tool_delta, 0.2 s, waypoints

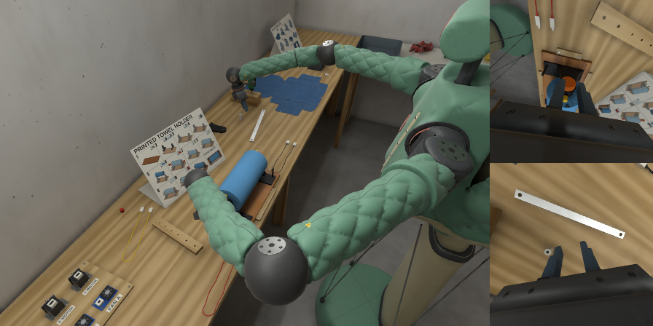R -4 981 1573, 28 96 -4, 31 -13 -94, 34. L -122 912 773, 15 94 31, -90 0 43, 23. Base. Camera 1098, 0 67 75, 100 1 0

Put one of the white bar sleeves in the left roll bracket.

R484460502512507487500 L500500500 B500500500
